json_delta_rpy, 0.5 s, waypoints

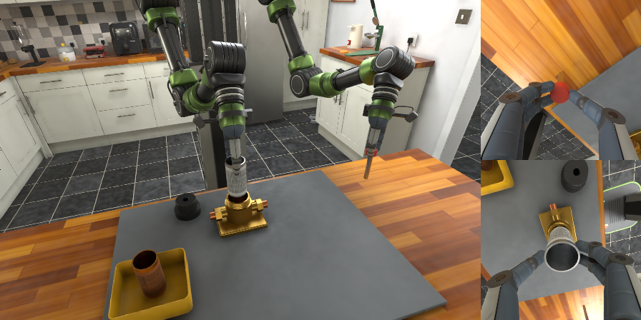R 648 -135 202, -4 1 -100, -98 20 4, 42, tips 0 -29 144, 12 29 146, -12 30 146. L 647 280 144, -3 4 -100, 65 -76 -5, 19, tips 0 19 145, 12 -17 146, -12 -17 146. Base. Camera 1186 -278 551, -82 24 -53, 31 95 -5

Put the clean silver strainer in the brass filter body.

{"right": {"position": {"x": 0.4, "y": -1.2, "z": -28.7}, "rotation": {"roll": 0.1, "pitch": -0.4, "yaw": 0.0}, "grip": 0.22, "thumb": {"thumb_x": 0.0, "thumb_y": 15.3, "thumb_z": -4.2}, "index": {"index_x": 0.0, "index_y": -13.0, "index_z": -3.0}, "middle": {"middle_x": 0.0, "middle_y": -13.0, "middle_z": -3.0}}, "left": {"position": {"x": -0.4, "y": -0.2, "z": 0.6}, "grip": 0.04, "thumb": {"thumb_x": 0.0, "thumb_y": -23.5, "thumb_z": -10.7}, "index": {"index_x": 0.0, "index_y": 18.3, "index_z": -7.2}, "middle": {"middle_x": 0.0, "middle_y": 18.5, "middle_z": -7.3}}, "base": {"forward": -0.1, "left": 0.0, "turn_left": 0.0}}
